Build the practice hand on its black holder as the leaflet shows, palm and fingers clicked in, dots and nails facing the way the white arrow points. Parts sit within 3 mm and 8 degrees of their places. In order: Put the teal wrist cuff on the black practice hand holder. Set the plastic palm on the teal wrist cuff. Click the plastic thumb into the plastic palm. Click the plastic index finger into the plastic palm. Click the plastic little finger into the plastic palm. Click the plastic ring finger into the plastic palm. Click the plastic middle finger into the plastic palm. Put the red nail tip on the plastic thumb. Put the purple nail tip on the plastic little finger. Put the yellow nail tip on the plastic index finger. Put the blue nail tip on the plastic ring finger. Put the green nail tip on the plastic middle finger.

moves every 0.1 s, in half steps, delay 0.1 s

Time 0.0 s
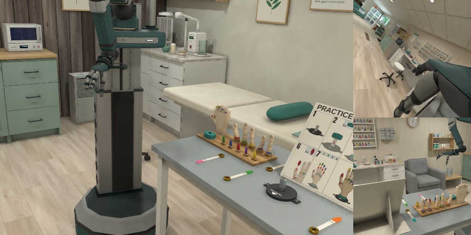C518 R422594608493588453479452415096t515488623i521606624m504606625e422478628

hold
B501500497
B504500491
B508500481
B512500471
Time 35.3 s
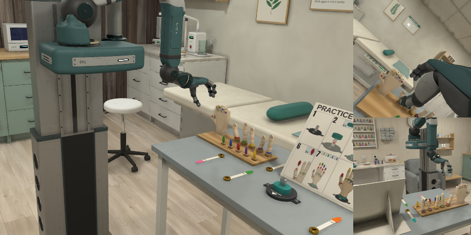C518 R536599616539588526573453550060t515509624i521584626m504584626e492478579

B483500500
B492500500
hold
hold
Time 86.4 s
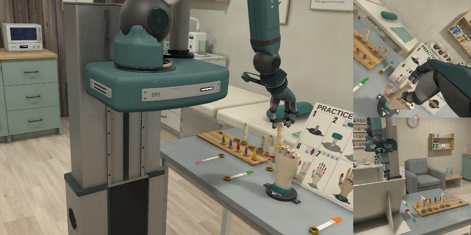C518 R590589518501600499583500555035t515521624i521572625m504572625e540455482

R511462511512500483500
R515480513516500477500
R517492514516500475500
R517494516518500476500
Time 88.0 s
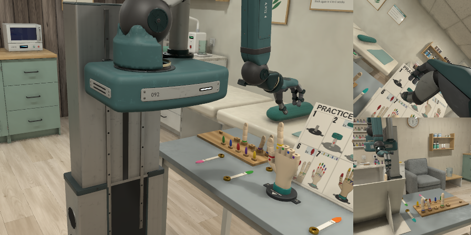C518 R599579527539588526574453548035t515521624i521572625m504572625e542460486

B449500500
B443500499
B441500499
B440500499
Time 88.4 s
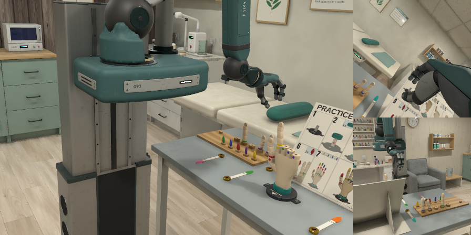C518 R586579545539588526574453548035t515521624i521572625m504572625e530460503

B445500500
B454500500
B465500500
B479500500
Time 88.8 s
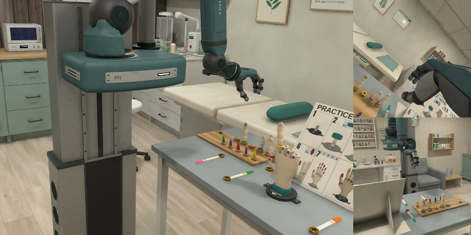C518 R573579564540588526574453548035t515521624i521572625m504572625e517460523

hold
hold
hold
hold
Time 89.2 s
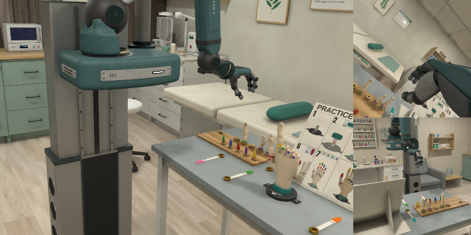C518 R570579568539588526574453548035t515521624i521572625m504572625e514460527

hold
hold
hold
R513516507495500506500
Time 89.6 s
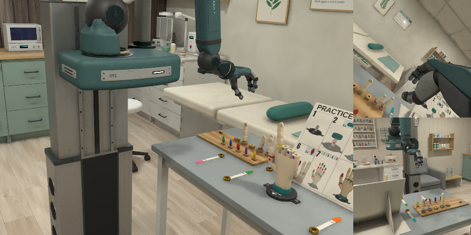C518 R570579568539588526574453548035t515521624i521572625m504572625e514460527

R526536521493500511500
R538550528488500517500
R545556530486500521500
R547556531486500521500
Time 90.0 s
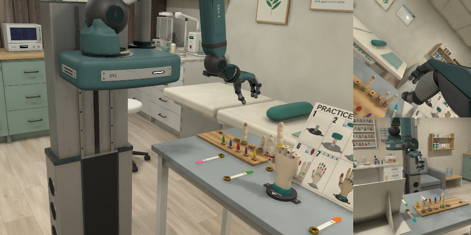C518 R575586572532592521577461551035t515521624i521572625m504572625e516464529

R545558530486500519500
R545558530488500519500
R547558533488500521500
R547558531486500521500
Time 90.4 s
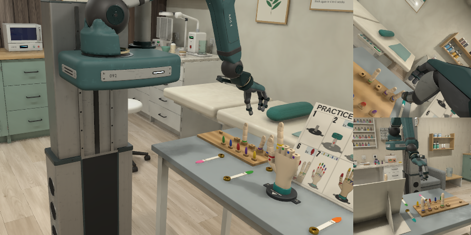C518 R585599578517598511582479554035t515521624i521572625m504572625e522475532

R545558530486500519500
R538548526491500515500
R528536519493500511500
R515518509495500506500
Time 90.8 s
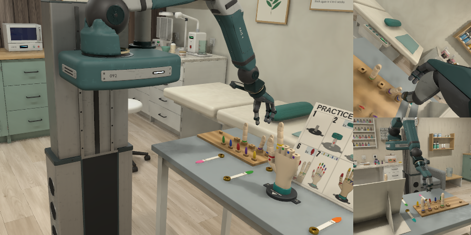C518 R594612584502600502584497555035t515521624i521572625m504572625e526489535

hold
hold
hold
hold
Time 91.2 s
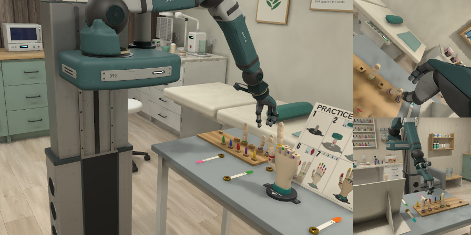C518 R596614585500600500584500555035t515521624i521572625m504572625e527493536

hold
R502526500
R506554501
R506562501
R504554500
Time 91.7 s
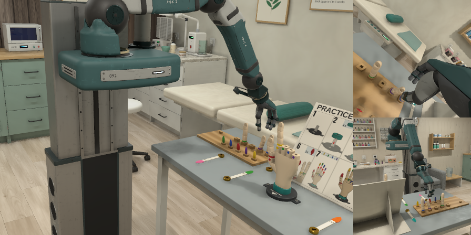C518 R596620586500600500584500555035t515521624i521572625m504572625e528499536

R500546498
R498538498
R500522500
R500508500
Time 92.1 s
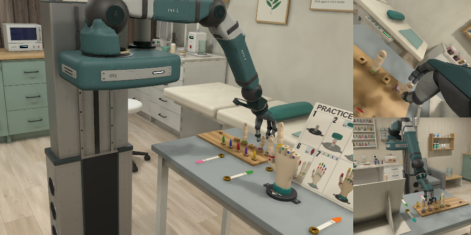C518 R597630585500600500584500555035t515521624i521572625m504572625e529509537

hold
hold
Rt501507500i501495500m500494500
Rt501508501i501495501m500495501
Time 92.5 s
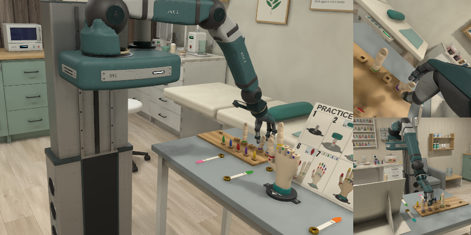C518 R597631585500600500584500555035t515521624i521572625m504572625e529510537

Rt501508501i501495501m500495501
Rt501508500i500495500m500494500
Ri500494500m500493500
Ri499494499m500495499
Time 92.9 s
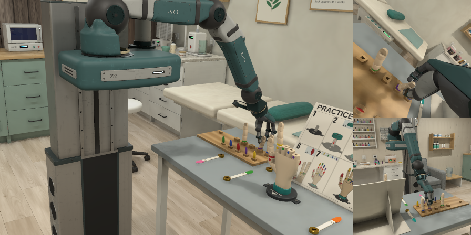C518 R597631585500600500584500555020t516531625i522565626m504565626e529510537

hold
Rt499501500
Ri500496499
Rt499503499i500495499
